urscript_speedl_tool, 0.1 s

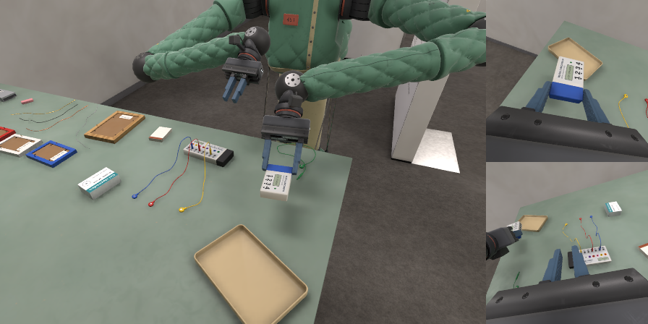R -48 372 769, -39 50 -78, -89 0 45, 20. L 72 436 523, -20 58 -79, -97 0 25, 59. Camera 1352, -2 62 78, 100 3 0

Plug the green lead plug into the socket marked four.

speedl(in_tool([-0.071, -0.173, 0.047, -0.11, -0.01, 0.07]), a=5) # right
rq_move(209) # right
speedl(in_tool([0.017, -0.072, 0.007, -0.65, 0.06, 0.41]), a=5) # left
rq_move(151) # left
